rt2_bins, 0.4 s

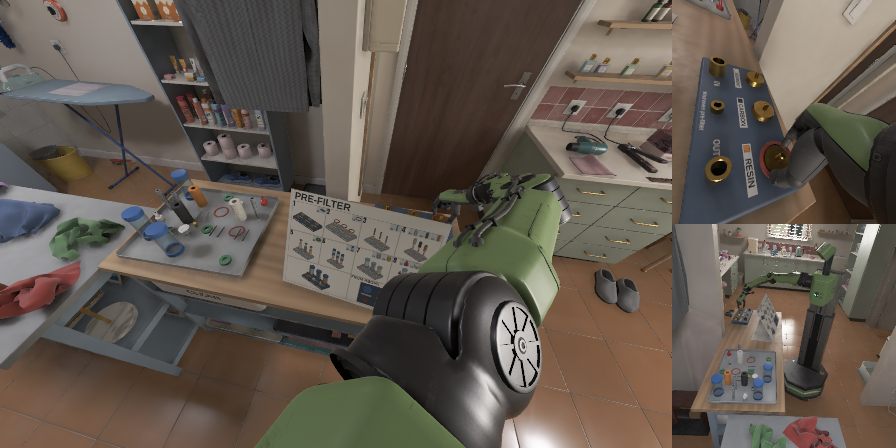R 188 -753 56, 1 2 -100, 97 -22 1, 26, tips 15 17 124, 15 72 125, 6 45 63, -10 42 56. Base. Head -49 48. Camera 102 -60 663, 44 -50 -75, -75 -66 0

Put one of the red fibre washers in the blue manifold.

0 128 128 128 128 128 128 175 128 120 129 127 140 129 128 128 134 128 128 131 128 128 128 128 128
